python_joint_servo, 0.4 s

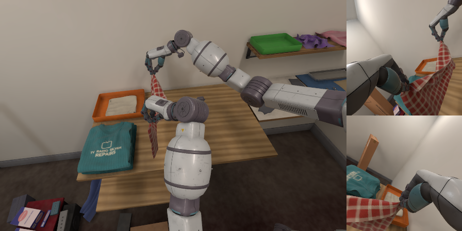R joints 82 25 -15 61 56 -66 -30, 1009 -322 1124, 31 15 -94, 81 47 34, 0, tips 19 47 153, 30 59 154, 7 59 154. L joints 69 15 -43 112 1 -91 45, 783 -28 1121, 43 0 -90, -90 1 -43, 0, tips 22 -48 154, 31 -64 155, 4 -57 152. Torso joints 494. Base. Camera 394 356 1660, 42 -57 -71, -84 -53 -6
right.servo_j([1.423, 0.444, -0.265, 1.058, 0.970, -1.160, -0.518])
right.gripper.move(0.000)
right.move_thumb(0.019, 0.047, 0.153)
right.move_index(0.030, 0.059, 0.154)
right.move_middle(0.007, 0.059, 0.154)
left.servo_j([1.202, 0.258, -0.756, 1.962, 0.009, -1.592, 0.785])
left.gripper.move(0.000)
left.move_thumb(0.022, -0.048, 0.154)
left.move_index(0.031, -0.064, 0.155)
left.move_middle(0.004, -0.057, 0.152)
torso.move(0.494)
base.move(0.000, 0.000, 0.000)

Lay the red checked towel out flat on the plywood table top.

right.servo_j([1.446, 0.442, -0.270, 1.006, 0.980, -1.169, -0.553])
right.move_thumb(0.026, 0.085, 0.135)
right.move_index(0.028, 0.035, 0.141)
right.move_middle(0.007, 0.048, 0.147)
left.servo_j([1.204, 0.242, -0.758, 1.948, 0.002, -1.618, 0.794])
left.move_thumb(0.026, -0.089, 0.134)
left.move_index(0.028, -0.035, 0.141)
left.move_middle(0.007, -0.050, 0.147)
